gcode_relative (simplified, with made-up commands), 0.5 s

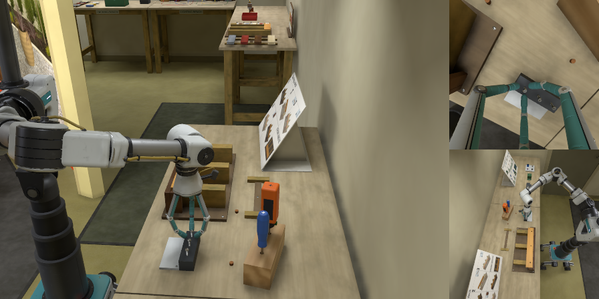R 548 -251 48, 0 0 -100, 0 -100 0, 23, tips 0 -18 199, 16 9 199, -16 9 199. Base. Camera 699 -1232 815, -5 89 -45, 100 4 -2

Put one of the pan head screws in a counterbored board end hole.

G91 G1 X0.9 Y-0.2 Z0.6 A0.0 B0.0 C0.0 S12.0
M100 (thumb) 0.0 6.2 0.0
M100 (index) -5.7 -3.9 0.0
M100 (middle) 5.1 -3.1 0.2
